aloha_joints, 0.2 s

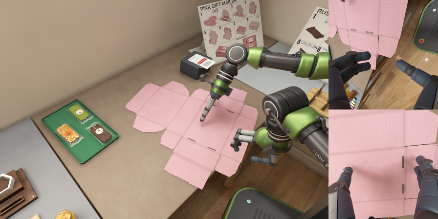R joints -7 -2 87 39 -75 84, 481 -109 39, 19 -2 -98, 4 -100 3, 126, tips 0 -75 146, 12 74 147, -12 74 147. L joints -38 -25 118 9 -103 42, 290 84 96, 44 1 -90, -90 -3 -44, 46, tips 0 32 130, 12 -31 131, -12 -31 131. Torso joints 783. Base. Camera 302 547 692, 36 -59 -72, -85 -53 1
[-0.671, -0.431, 2.052, 0.161, -1.801, 0.726, 0.36, 0.000, 0.032, 0.130, 0.012, -0.031, 0.131, -0.012, -0.031, 0.131, -0.126, -0.034, 1.516, 0.682, -1.301, 1.463, 1.00, 0.000, -0.075, 0.146, 0.012, 0.074, 0.147, -0.012, 0.074, 0.147, 0.783, 0.000, 0.000, 0.000]

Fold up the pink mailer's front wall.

[-0.672, -0.432, 2.052, 0.161, -1.801, 0.727, 0.36, 0.000, 0.032, 0.130, 0.012, -0.031, 0.131, -0.012, -0.031, 0.131, -0.126, -0.024, 1.437, 0.696, -1.244, 1.415, 1.00, 0.000, -0.075, 0.146, 0.012, 0.074, 0.147, -0.012, 0.074, 0.147, 0.783, 0.000, 0.000, 0.000]
